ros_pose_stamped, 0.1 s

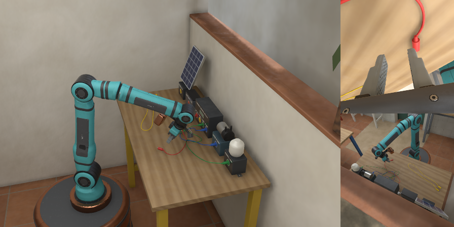R 519 -215 69, -28 35 -89, -78 -63 -1, 31. Camera -124 -1748 1248, 33 79 -52, 92 -39 0
pose: {position: {x: 0.5190, y: -0.2149, z: 0.0687}, orientation: {x: -0.879, y: 0.418, z: 0.206, w: 0.103}}
gripper: {position: 0.0312}

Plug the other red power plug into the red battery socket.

pose: {position: {x: 0.5048, y: -0.2292, z: 0.0611}, orientation: {x: -0.907, y: 0.352, z: 0.214, w: 0.084}}
